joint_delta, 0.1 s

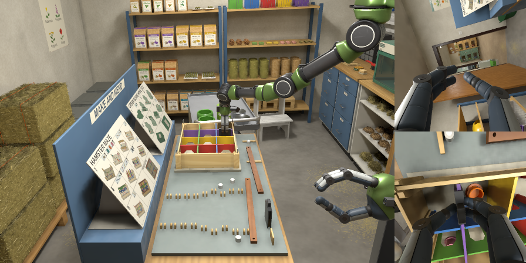R joints 36 45 37 -31 -65 -114, 591 -635 972, 2 11 -99, 4 99 11, 8, tips 0 -13 145, 12 13 146, -12 12 146. L joints 60 8 130 40 -99 -57, 478 509 1322, 99 -16 0, 5 33 -94, 12, tips 0 15 145, 12 -14 147, -12 -14 147. Torso joints 781. Base. Camera 716 1053 1710, 2 -91 -40, -100 0 -4

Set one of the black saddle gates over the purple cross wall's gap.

R499501497499501502498t500499500 L500500500500500500501t500499500i500500500m500500500 B500500500
